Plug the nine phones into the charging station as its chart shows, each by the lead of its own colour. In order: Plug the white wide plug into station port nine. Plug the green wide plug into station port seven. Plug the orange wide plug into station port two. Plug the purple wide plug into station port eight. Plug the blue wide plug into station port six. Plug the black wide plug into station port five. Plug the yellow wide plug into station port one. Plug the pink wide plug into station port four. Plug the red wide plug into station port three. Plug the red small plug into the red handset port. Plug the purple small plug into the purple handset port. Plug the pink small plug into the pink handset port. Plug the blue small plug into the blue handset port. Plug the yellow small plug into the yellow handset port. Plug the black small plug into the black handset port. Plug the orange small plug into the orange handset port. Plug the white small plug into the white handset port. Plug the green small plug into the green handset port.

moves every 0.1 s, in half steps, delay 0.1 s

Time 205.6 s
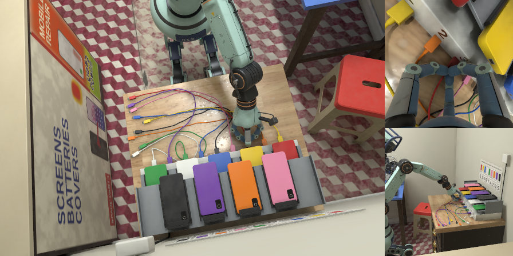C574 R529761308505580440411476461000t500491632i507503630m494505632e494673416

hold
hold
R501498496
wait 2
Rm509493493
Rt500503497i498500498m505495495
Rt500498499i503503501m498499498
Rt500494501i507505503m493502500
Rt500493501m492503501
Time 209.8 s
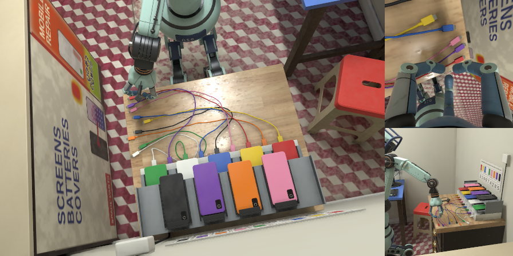C574 R434755356471595487424485563017t500484633i514508633m486508633e478660439

R487502505502504501500
hold
hold
hold
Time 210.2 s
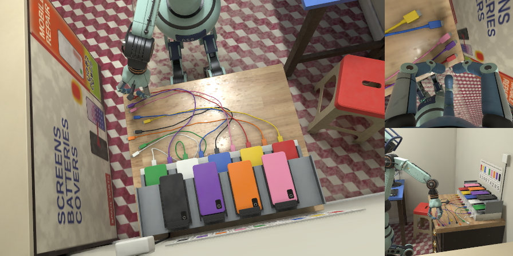C574 R432755357471595489425484564017t500484633i514508633m486508633e478660439

R497518498
R492536497500498500500
R491540496
R490536497
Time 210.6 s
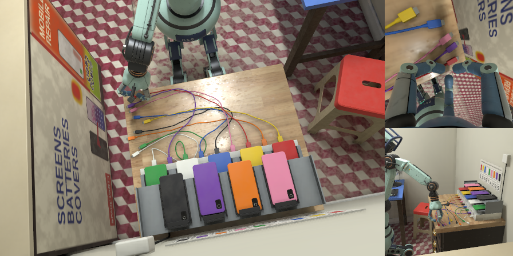C574 R431761356471595489424484564017t500484633i514508633m486508633e477661436

R494530498
R498520499
R502510501
hold
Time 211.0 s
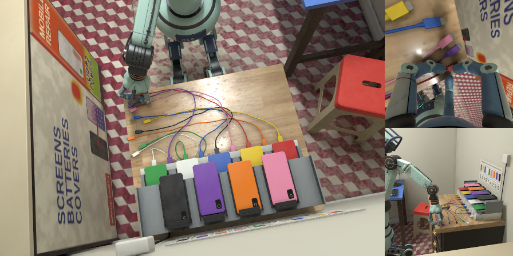C574 R430765356471595488424485564017t500484632i515509633m487509632e476662434

Ri499499500m499499501
hold
Rt500504501i496497500m503497501
hold
Rt500504500m503497500
Rt500498500i496497500m504497500
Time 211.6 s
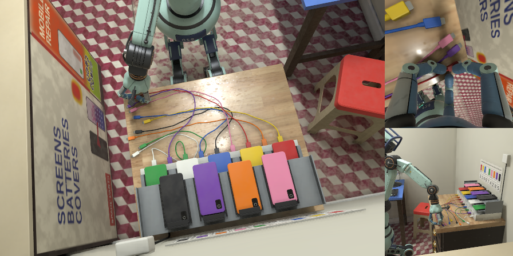C574 R431765356471595488424485564011t500487633i513507632m490506633e476662434

Rm504497500
Ri496498501m504498500
Rm504498500
Ri497499501m500501500
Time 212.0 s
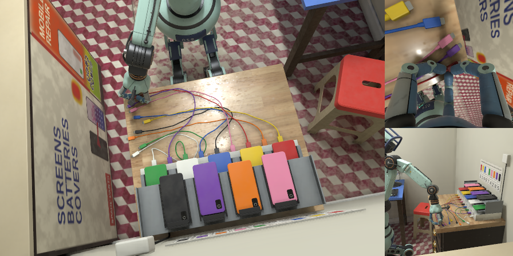C574 R430765356470595488424485564007t500485632i511506631m493504633e476662434

R500510500i497499501
Rt500502499i499500500m503498498
Rt500504498i497498498m506497496
hold
R500508500i497498499m506496496
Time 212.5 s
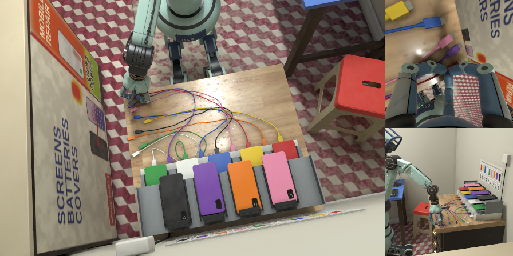C574 R430765356471595488424485564005t500486632i509505630m494504632e476662434

Rt500503499i497499500m506496496
R500506500t500504498i496498499m507495495
R500498500
R500486500t500505498i495498498m508494494
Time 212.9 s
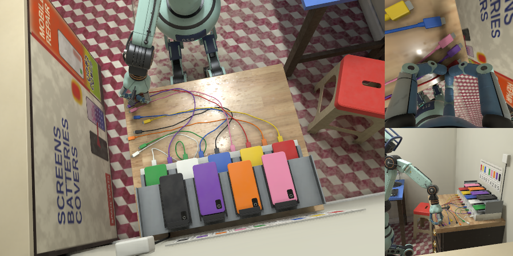C574 R431765356471595488424485564003t500487631i508504629m495503632e476662434

R503466502m508495494
R509450504i496499498m507496495
R512448504
R510454503
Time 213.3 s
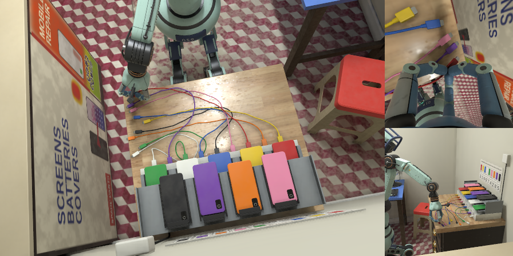C574 R432757356471595488424484564002t500488632i508503630m495503633e478660438

R506472502i495498498
hold
hold
hold
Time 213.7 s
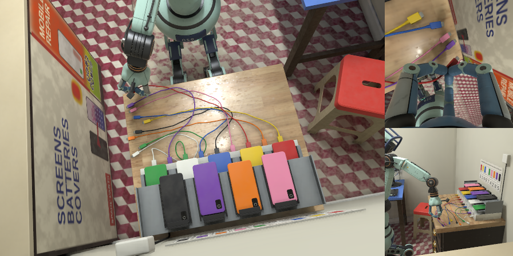C574 R433752357471595488424484563002t500488632i508503631m495503633e479660440

R507504525500504500500
R514512552500508500500
R520516568500510500500
R523518575500512500500i495498497m508495494
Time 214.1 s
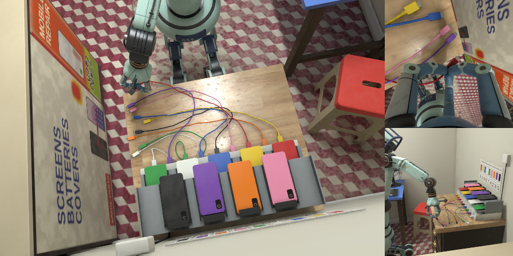C574 R435754364470595489427484566002t500488632i508503631m495503633e481658447

R529516577501510498500
R536514577501506498500
R546508570t500505497i494498496m509495493
R558504563503496500500t500506496i493497495m510494492
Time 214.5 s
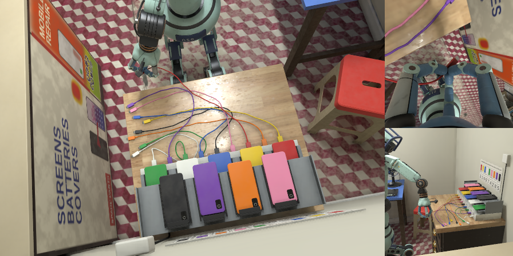C574 R442757381470595491431485571002t500488632i508503631m495503633e484656462

R567502558503490500500
R566500552501488498500i492497495
R561498546501488498500
R551498539501488498500
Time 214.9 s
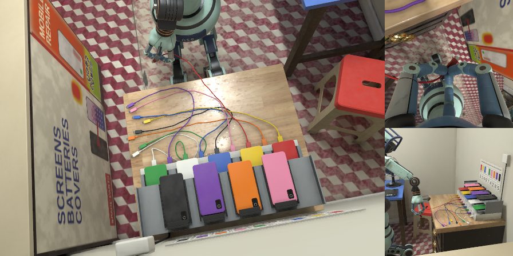C574 R456757393470595489426484566002t500488632i508503631m495503633e482656478

R529498521
Rt500506496
Rt500505497i494498496m509495493
Ri495499497m508495494
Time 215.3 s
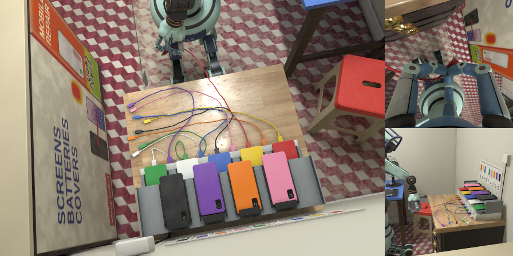C574 R462757397471595488423484562001t500488632i508503631m495503633e480657482

R506498499
R528490495502494501500
R555482492500486503500
R577474491500482503500
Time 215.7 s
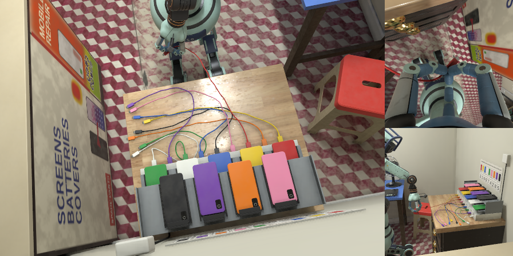C574 R464756397471595488422484561001t500488632i508503631m495503633e478657482

R593468490500478503500i494498496m509495493
R601464489500476503500t500506497i493497496m510494493
R600464488500478503500t500506496i492497495m511494491
R599466485500478503500
